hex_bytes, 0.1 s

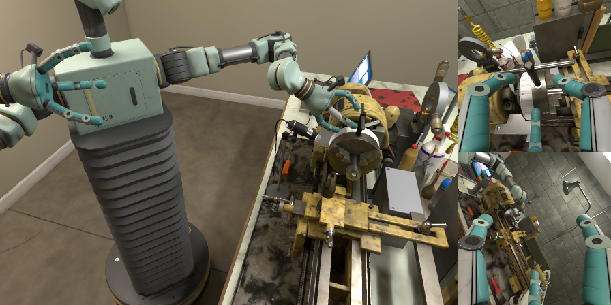R -283 298 584, 97 7 23, 23 -44 -87, 142, tips 0 -82 147, 71 41 147, -71 41 147. L 347 508 762, 84 53 -15, -4 -22 -98, 76, tips 0 42 147, 39 -22 147, -46 -23 147. Camera 930, -1 64 77, 100 1 0

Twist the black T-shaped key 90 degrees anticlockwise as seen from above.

8008008008008008000008008008008008008008008008008468307E07EF77674C84B8008008007FC7FD7F4800800800
